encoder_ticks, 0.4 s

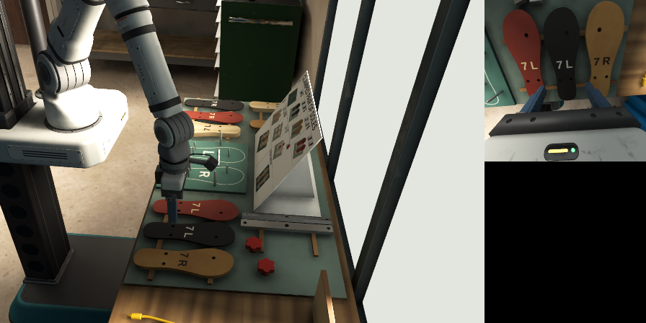R joints 39 33 118 -1 29 -38, 416 -289 109, -1 0 -100, 1 -100 0, 79. Torso joints 536. Base. Camera 578 -1077 811, -1 82 -57, 100 5 6
2491,2427,3393,2036,2379,1610,79,536,0,0,2048

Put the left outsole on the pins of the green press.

2490,2454,3388,2035,2354,1612,79,536,0,0,2048
